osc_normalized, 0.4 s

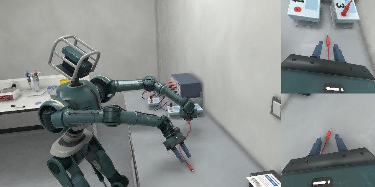R 653 -20 52, 64 -29 -71, -41 -91 0, 45. L 576 420 52, -14 69 -71, 98 21 1, 36. Base. Camera 865 -985 765, -38 86 -34, 92 39 -6

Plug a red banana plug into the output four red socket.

[0.051, -0.026, -0.042, -0.003, -0.001, 0.015, 0.29, -0.008, 0.048, -0.042, -0.007, 0.011, -0.026, 0.46, 0.000, 0.000, 0.000]
